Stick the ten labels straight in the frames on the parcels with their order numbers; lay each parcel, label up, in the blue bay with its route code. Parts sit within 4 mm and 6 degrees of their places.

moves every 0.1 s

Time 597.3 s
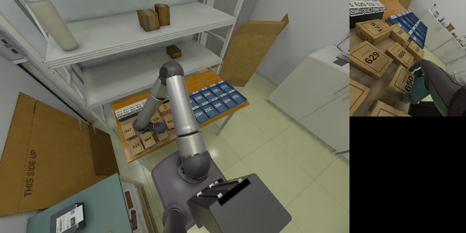C556 R473697351500600500588500548045t515506624i515589626m506544563r490542556l478542551e497573351

R501515500495501498500
R501517500
R500514500
hold
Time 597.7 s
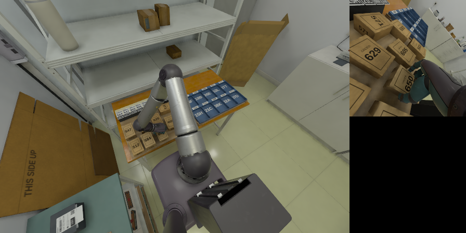C556 R473702351502600496588500547045t515506624i515589626m506544563r490542556l478542551e496578353

hold
hold
R501501499501500500500t500513500i501487500r500501500
Rt500504500i500496500
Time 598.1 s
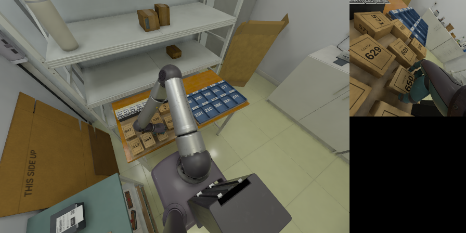C556 R472702351502600496588500547046t515506624i515589625m506544563r490542556l478542551e495579354

R501499499t500499500i500501500r500499500
R501494499499500500500t500497500i500503500r500499500
R501479500t500495500i500505500
R501462500t500491500i500507500m500499505r500500503l500498504
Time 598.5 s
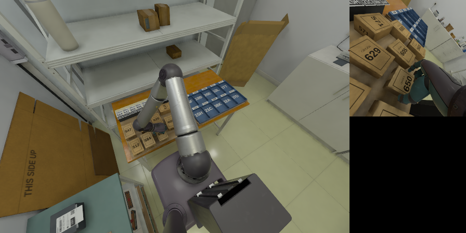C556 R473699351502600496588500547052t515502624i515594625m506544563r490542556l478542551e496577353

R501448500t500494500i500504500m500500506r500499504l500499503
R502444499m500501507r500499507l501498506
R501458499m500500506l501499504
Rm500499505r500500504l500500503
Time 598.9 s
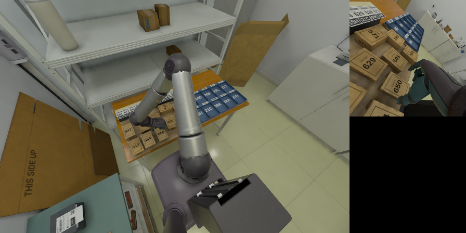C556 R472683351502600496588500548058t515497624i515597625m506544572r490540563l479539557e503564347

Rr500500502l500500502
R501498500r500500502
Rm500500501
Rl501500501
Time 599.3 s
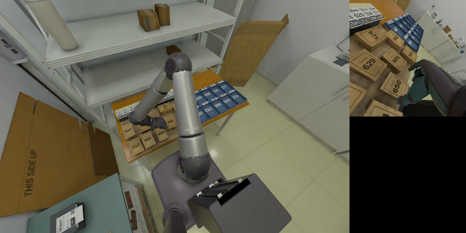C556 R473682351502600495588500547058t515497624i515597625m506543574r490540566l478539559e503562346

B498496500
B494486500
B487472500
B481460500
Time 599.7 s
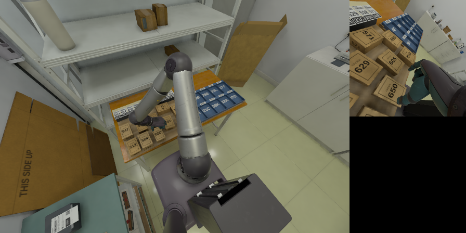C556 R474682351503600495588500547058t515497624i515597625m506543574r490540566l479539559e503562346

B477451500
B476448500
B477450500
B480456500
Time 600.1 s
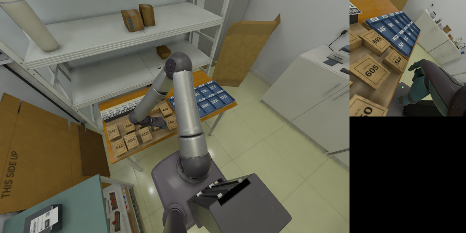C556 R472682351502600495588500547058t515497624i515597625m506543574r490540566l479539559e500562346

B485467500
R499500499 B491481500
hold
hold
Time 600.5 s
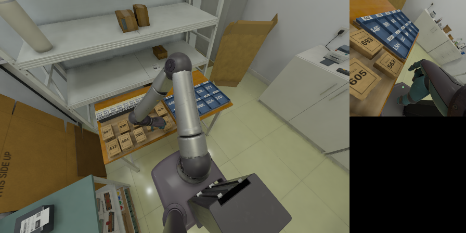C556 R472682351502600495588500548058t515497624i515597625m506543574r490540566l479539559e503562346

hold
hold
hold
hold
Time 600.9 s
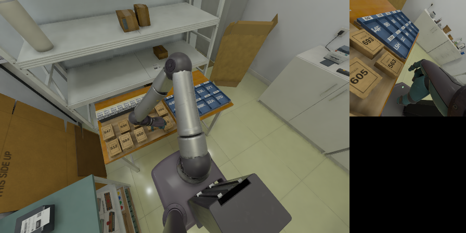C556 R473682351502600495588500547058t515497624i515597625m506543574r490540566l479539559e503562346

hold
R482500502504493499500t500505500i500496500
R464501504507486499500t500512500i500488500
R449502505510480498500t500512500
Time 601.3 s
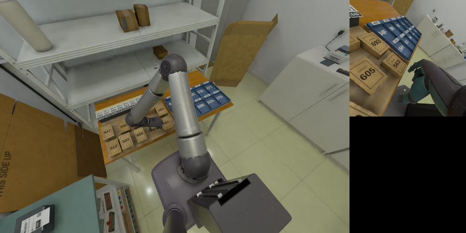C556 R465682352503600500583497555046t515505624i515588626m506543574r490540566l479539559e499563346

R445503505511479498500t500511500i500489500
R444503505511479498500t500511500i500489500
R445503505511479498500t500510500i500488500
R445503505511478498500t500499500i500499500
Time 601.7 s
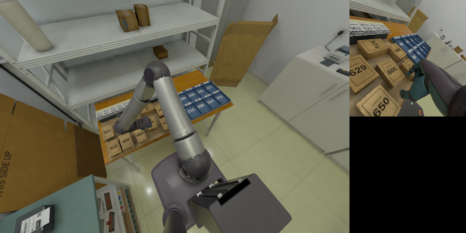C556 R449683354505599512569488571029t515516625i515576626m506543574r490540566l479539559e484568343

R445502505511478498500t501510498i501489498m500500498r500500499l500500499
R445502506511478498500t500502500i500497500m500501500r500499500l500500501
R445502506511478498500t500504500
R446503506511478498500t500509499i501491499m499500500r500500499l501500500
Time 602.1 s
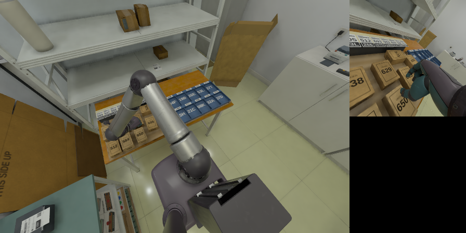C556 R428684357502596526546475585022t515521624i515572625m506544574r490540566l479539560e471574338

R446503506511479498500t502524494i503476493m500500497r500500497l500500497
R446503506511479498500t500499500i500502500m500500501r500500501l500500499
R446503506511478499500l500500501
R446502506511478499500t499486503m500500502r500500502
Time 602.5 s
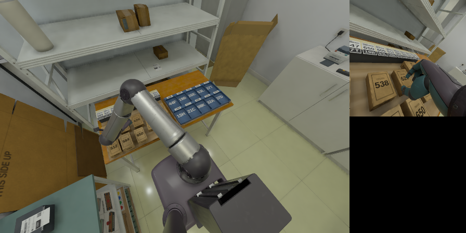C556 R409685360497592538523464590017t515524624i516569625m506544574r490540566l479539559e461580332

R446502507511478499500e478520487
R447502507511478498500e480521488
R447503507511478498500
R447503507511478498500
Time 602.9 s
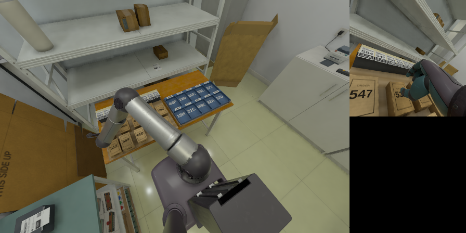C556 R390686362489587547499452588022t515521624i515572625m506544574r490540566l479539560e455586328

R447503507511478499500
R447503507511478499500
R448503508511478498500
R453502507511478498500
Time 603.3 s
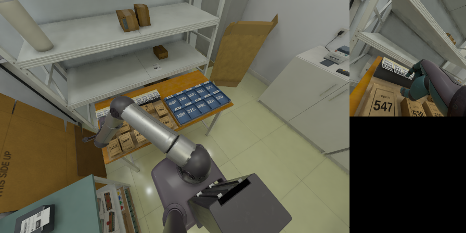C556 R372687365478581554477442578022t515521624i515572625m506544574r490540566l479539560e449593324

R459503508511479499500
R464508514512484501500
R466512519512490504500
R476511516509496504500
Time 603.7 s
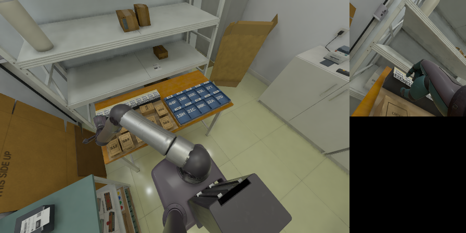C556 R358690370468573560465432564022t515521624i515572625m506544574r490540566l479539560e445602321

R488506510
R498501504
R502499502501500501500
hold
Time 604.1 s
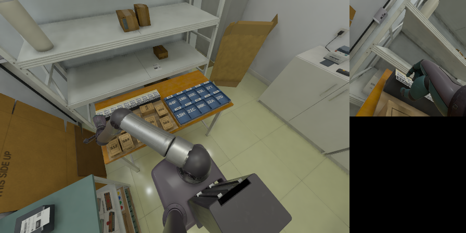C556 R356691371466571562466429562022t515521624i515572625m506544574r490540566l479539560e444607320

hold
R497504506t500505500i500496500
R493507513
R490507518t500505500i500496500
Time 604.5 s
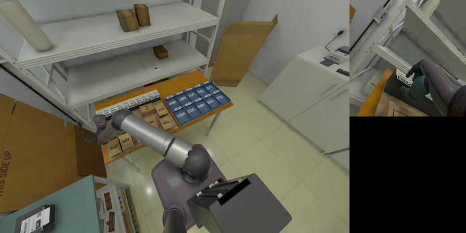C556 R355693374466571562466429562016t515525624i516569625m506544574r490540566l479539560e444610320

R490502519t500504500i500496500
R494500513t500504500i500496500
Rt500505499i500495499
Rt501518494i502482494m500500497r500501498l500500498
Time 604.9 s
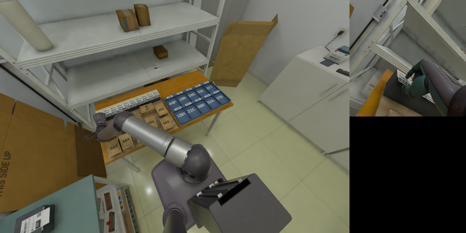C556 R352693378466571562466429562008t515531624i516563625m506544574r490540566l479539560e444614320

R501498500t500506499i500494499m500500499r500501499l500500499
Rt501514495i502486495m500500498r500501498l500500498
Rt499491503i498510503m500500502r500500501l500500501
R501498499t499493503
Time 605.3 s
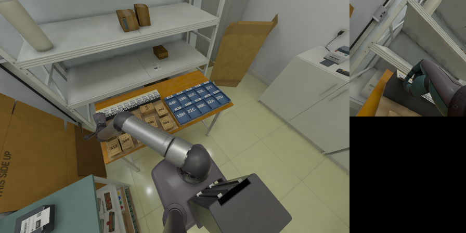C556 R352693378466571562466429562000t515537622i516557624m506544573r490540565l478539559e444614320

R502497498t500494502i499505502m500500501l501500501
R502496497t500501500i500497500m500500497r500500498l501500498
R502496497t500505500i500497500m499500500r500500501l501500500
R503496497t500503501i500498501m500500501r500500501l500500501
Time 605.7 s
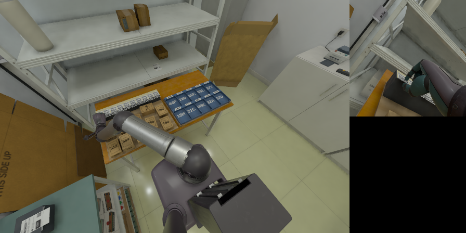C556 R352692377466571562466429562000t515536624i516559625m506544573r490540565l479539558e444613320

R503496497t500503501i500498501
R503497497t500504500i500496500
R502498498t500505500i501494500
Rt500505500i501494500
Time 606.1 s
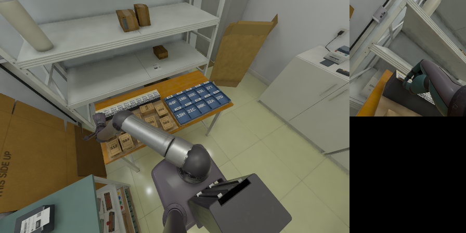C556 R353692377466571562466429562000t515540625i516555626m506544574r490540566l479539560e444612320

Rt500503500
R501491500t501504498i501495498m500500499r500500499l500500499
R501479501m500500497r500500497l500500497
R501466501t501507498i501494498
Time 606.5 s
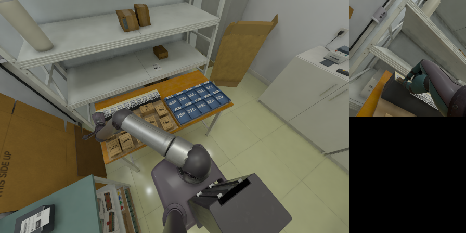C556 R353688377466571562466429562000t515541624i517553626m506544572r490540564l478539558e444610320

R501459500t500507499m500500497r500500497
R507461496499500500500t500506499m500500497r500500497l501501498
R518467488
R532477478497501500500
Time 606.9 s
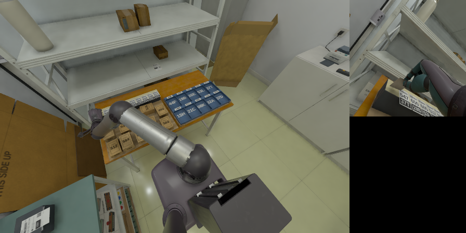C556 R356676375466571561466430563000t515542625i517554626m507544569r490540561l479540555e447598321

R543487469496502499500
R550496463495502499500
R554500460495502499500
R556502460495502499500e512473501
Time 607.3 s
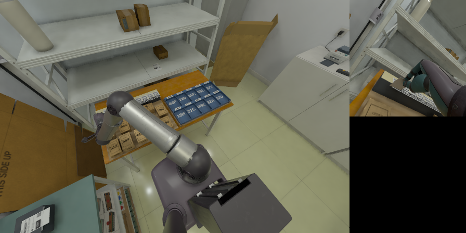C556 R372675363468575558467434567000t515542625i517554626m507544569r490540561l479540555e451584321

R556502460495503499500
R556502460495503499500
R555502459495502499500
R556502459495502499500
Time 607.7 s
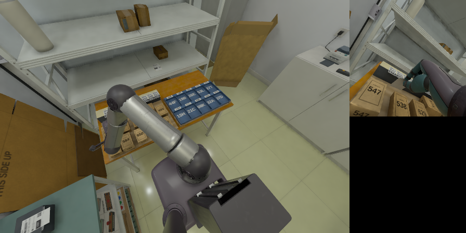C556 R390676349470578554468438571000t515542625i517554626m507544569r490540561l479540555e455576321

R556502459495502499500
R554505461495503499500
R550510464496502499500
R539511471497502499500
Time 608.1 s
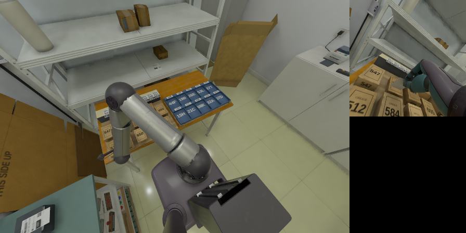C556 R405677338471581551469442575000t515542625i517554626m507544569r490540561l479540555e456573320

R524508482
R510504492499501500500
hold
hold
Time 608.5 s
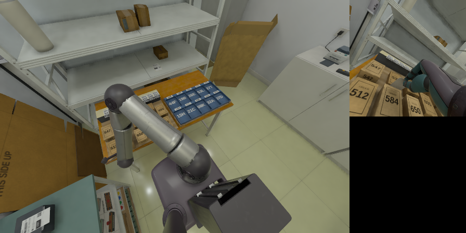C556 R411680334472582550470443576000t515542625i517554626m507544569r490540561l479540555e455574319

hold
R503506498503500503500
R505513495506500505500
R507519490e481532496
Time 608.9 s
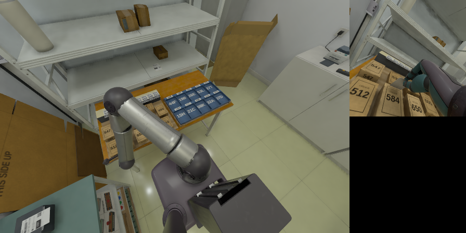C556 R412682333470580552471440575000t515542625i517554626m507544569r490540561l479540555e452577319

R509521485e483531496
R509522485
R509522486
R506519491497500499500
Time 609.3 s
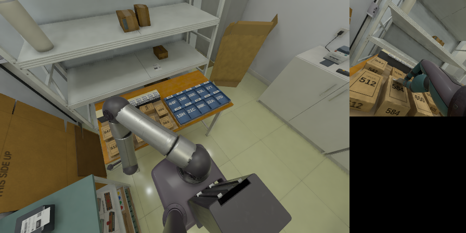C556 R414690328469578554472438573000t515542625i517554626m507544569r490540561l479540555e447587317

R504515496493500496500
R501510501487500493500
R499506503483500491500
R498502505480500489500
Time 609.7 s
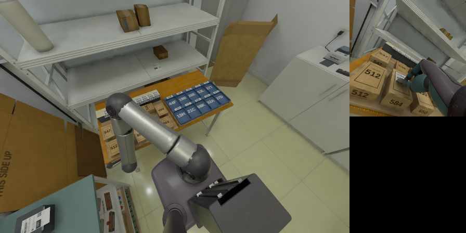C556 R415694328476587542468451581000t515542625i517554626m507544569r490540561l479540555e450585320

R498500506479500489500
R498499506479500489500
R498498506480500489500
R498498504485500492500
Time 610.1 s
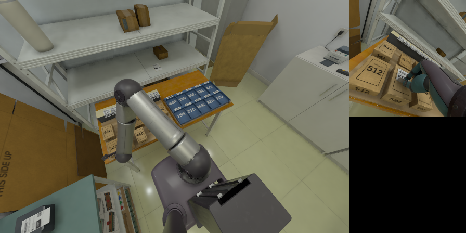C556 R414694329488597521463476590000t515542625i517554626m507544569r490540561l479540555e459575327

hold
hold
hold
hold
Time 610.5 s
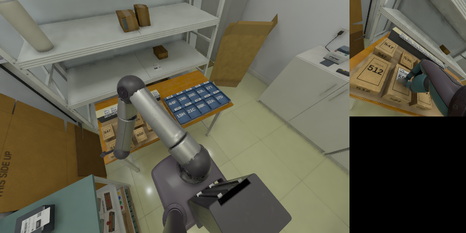C556 R414694329490598516463482591000t515542625i517554626m507544569r490540561l479540555e462573329

R500501502497493497500t501504499i500495499r500501499
R498503504494487494500t500501500i500498500r500501500
R498504505494487494500t500499500i500501500r500499500
R499505504495492496500t500495500i500502499r500499500
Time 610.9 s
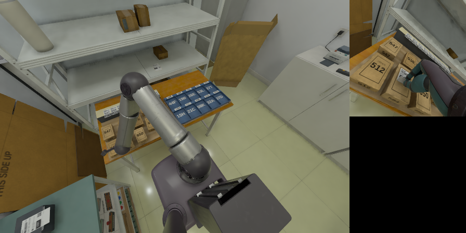C556 R413695330494599510452488587000t514543624i516555626m507544569r490540561l479540555e465571330

R500505502t501493500i500505500
R500505502498499498500t501488500i499512499m500500503r500500502l500500502
R501504502498500499500t501487501i498514499m500500504l500499503
R501503501498500499500t501486502i499506498m500500504
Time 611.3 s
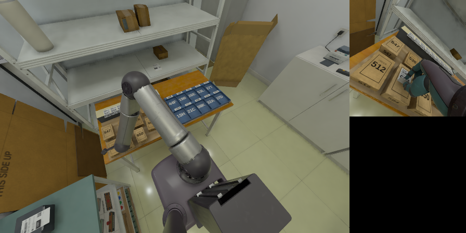C556 R412696331496600507450492586003t514536623i515565626m507544572r490540563l479540557e466571331

R502503500498500499500t502488502i500499499r500500502l500499502
Rt502491502m500500502r500500502
Ri500497500l500500501
Rt502500500r500500502
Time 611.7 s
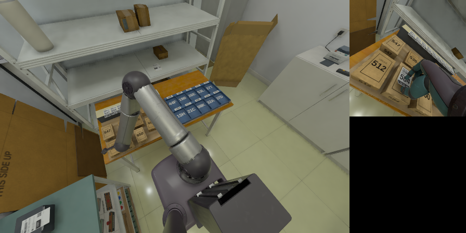C556 R413696331497600506450493586013t515525625i516562625m507544574r491540565l479539559e467571332

Rt501503500
Rt501505500
Rt500507499i504502500
Rt500510498
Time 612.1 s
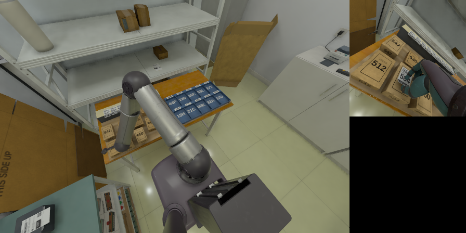C556 R413696331497600506450493586010t516528625i516562625m507544574r491540566l479539559e467571332

Rt500509497i504502500
Rt500506498i503501500
Rt499500500
Rt499493502i501500500
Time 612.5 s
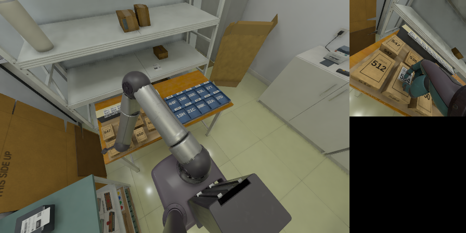C556 R413696331497600506450493586004t516535623i521564625m507544574r491540566l479539559e467571332

Rt498487503
Rt497483503
R501499500t497485502
Rt498490501
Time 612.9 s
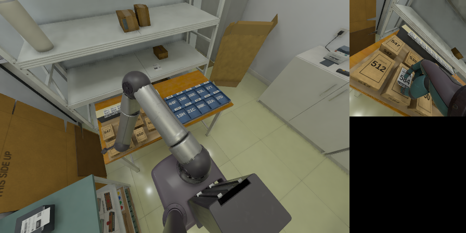C556 R412696331497600506450493587018t514521626i521564625m507544574r491540566l479539559e467571332

Rt500498499
Rt501507498
Rt503515496
Rt504521494
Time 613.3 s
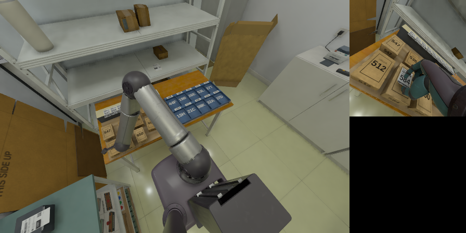C556 R413696331497600506450493587010t515529623i521563625m507544574r491540566l479539559e467571332

R501500500499500500500t504521494
R501501499495500497500t503514497e506500505
R502501499490500495500t501501502
R501502499488500493500t498484507
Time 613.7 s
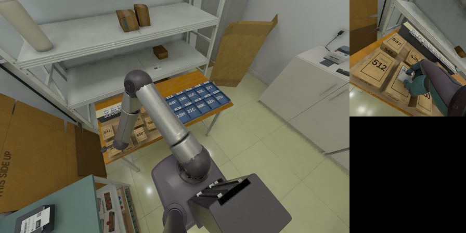C556 R413696331500600499450501587000t518544620i521564625m507544574r491540566l479539559e468570333

R501504500487500493500t496471507
Rt494461505i499498500
R502505498494500497500t494457502
Rt496470497i500502501
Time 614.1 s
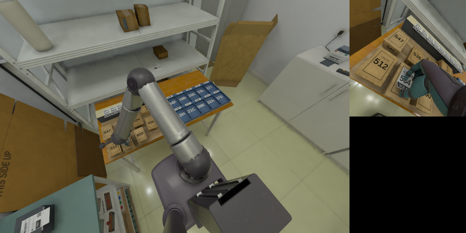C556 R412697331505599490451511586026t513509627i520555623m507544574r491540566l479539559e471569334

R503502498t499491497i501511504
Rt502515498i502518504
Rt503526500i502518504
Rt499498499i499508499
